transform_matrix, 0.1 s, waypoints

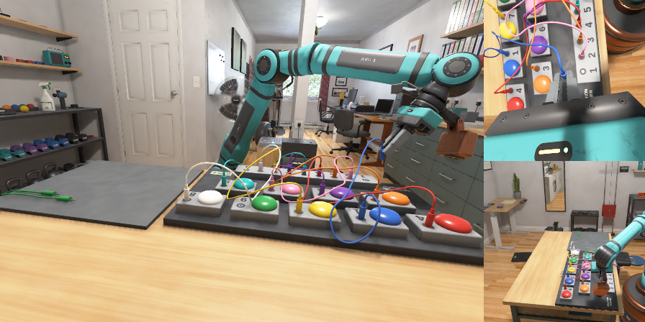R 410 644 151, 17 -50 -85, -95 -32 0, 10. Base. Camera 1115 511 289, -89 -35 -29, -38 92 3
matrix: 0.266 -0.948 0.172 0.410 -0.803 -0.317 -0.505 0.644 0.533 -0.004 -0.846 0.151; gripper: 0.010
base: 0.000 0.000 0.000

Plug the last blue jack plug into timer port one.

matrix: 0.268 -0.936 0.226 0.387 -0.706 -0.351 -0.615 0.656 0.655 0.005 -0.755 0.112; gripper: 0.000
